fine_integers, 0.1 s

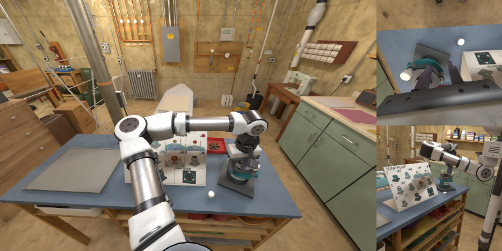R 581 -206 187, 0 -1 -100, -12 99 -1, 40. Base. Camera 258 -1 629, 82 -1 -57, -1 -100 0
58064,-20556,18701,-1954,31340,-126,3957,0,0,0

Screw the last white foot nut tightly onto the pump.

57376,-17723,17136,-9100,30081,-95,3956,7,1,-1
